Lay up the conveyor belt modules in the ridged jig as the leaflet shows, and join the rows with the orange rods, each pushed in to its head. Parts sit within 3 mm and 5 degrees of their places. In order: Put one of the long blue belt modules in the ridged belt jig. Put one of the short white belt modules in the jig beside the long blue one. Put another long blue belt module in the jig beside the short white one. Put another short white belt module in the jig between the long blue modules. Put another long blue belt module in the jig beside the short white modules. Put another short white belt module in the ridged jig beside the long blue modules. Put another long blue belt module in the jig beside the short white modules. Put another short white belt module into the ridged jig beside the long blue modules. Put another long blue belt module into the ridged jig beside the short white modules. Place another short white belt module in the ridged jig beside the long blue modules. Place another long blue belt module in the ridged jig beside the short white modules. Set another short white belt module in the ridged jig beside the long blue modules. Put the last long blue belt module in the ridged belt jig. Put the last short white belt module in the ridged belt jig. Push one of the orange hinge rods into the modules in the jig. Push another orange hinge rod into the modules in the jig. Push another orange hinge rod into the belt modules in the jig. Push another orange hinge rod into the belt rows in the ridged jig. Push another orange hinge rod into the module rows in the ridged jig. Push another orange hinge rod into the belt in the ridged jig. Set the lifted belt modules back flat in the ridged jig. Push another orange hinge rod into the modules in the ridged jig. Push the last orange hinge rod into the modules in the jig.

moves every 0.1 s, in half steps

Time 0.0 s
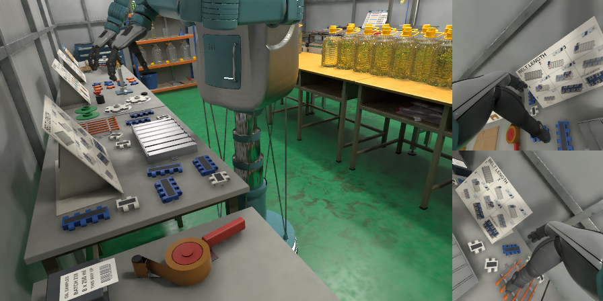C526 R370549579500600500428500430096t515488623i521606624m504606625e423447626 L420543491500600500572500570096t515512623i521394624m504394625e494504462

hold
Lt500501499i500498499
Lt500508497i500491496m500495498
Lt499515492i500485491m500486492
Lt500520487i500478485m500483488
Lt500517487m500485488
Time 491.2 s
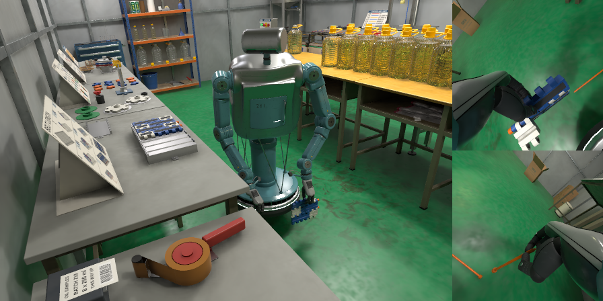C526 R524765590501600494539494408000t518536606i519553608m507545562e482667658 L595769619489596525465472589011t514466624i519441626m504440625e630664664

R500542500e507540501 L499540498e496542506
R500540500e505540502 L499538498e497542508
R500542500e505540502 L499538498e495542509
R499542498e507540501 L499538498e493542509
R501540497e507540501 L502538499e493542509
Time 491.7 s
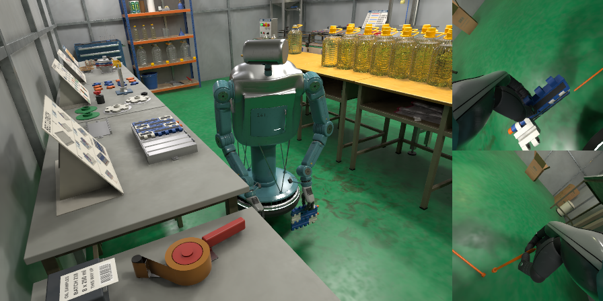C526 R524776590501600493539494408000t518536606i519553608m507545562e484678658 L595781618489596525465472589011t514466624i519441626m504440625e628675666

R501538497498500501500e505538502 L502536499e492540512
R499534498e502538506 L499532498497500499500e493538514
R499526498e497536508 L498524496e496536515
R499518498e501524506 L501516497e491524515
Re503510503 L501506497e486512513
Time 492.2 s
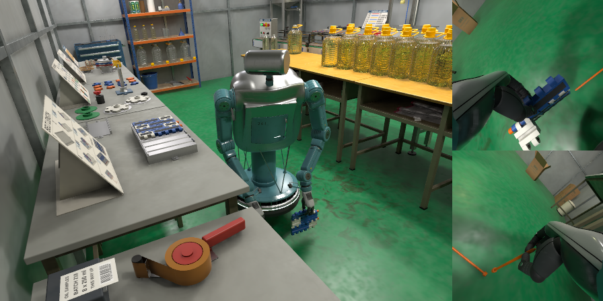C526 R524783589500600493540493408000t518536606i519553608m507545562e484688659 L595788617489596524465474590011t514466624i519441626m504440625e626685669

R502502499497500499500 L500500500e487502510
R500502500
hold
hold
hold
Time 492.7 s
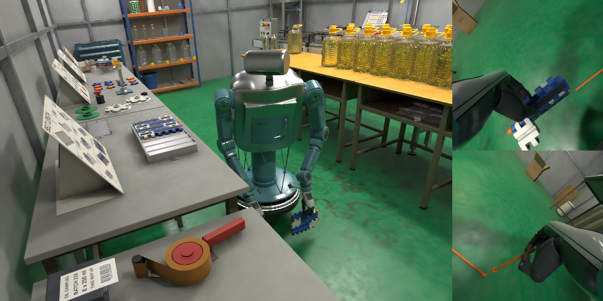C526 R524783589501600492540492409000t518536606i519553608m507545562e485688660 L595788617489596524465474590011t514466624i519441626m504440625e625685670

hold
hold
hold
hold
hold
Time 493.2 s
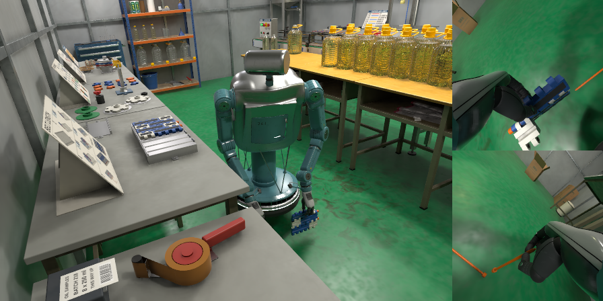C526 R524783589501600492540492409000t518536606i519553608m507545562e485688659 L595788617489596524465474590011t514466624i519441626m504440625e625685670

hold
hold
hold
Lt505469486i500525488
hold
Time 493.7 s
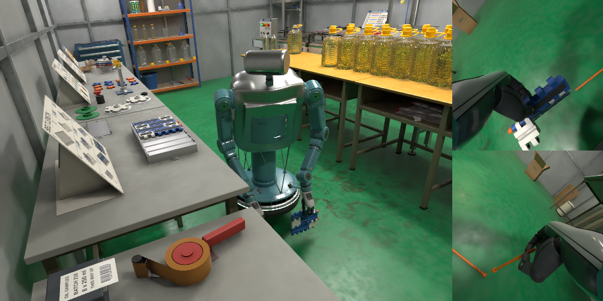C526 R524783589501600492540492409000t518536606i519553608m507545562e485688659 L595788617489596524465474590011t515466624i522441626m504440625e625685670

R500502500 L499500498
R500506500 L499504498i497522490
R497512499502500499500 L497508499
R497516499 L497514497
R496522500 L494518496i500524489
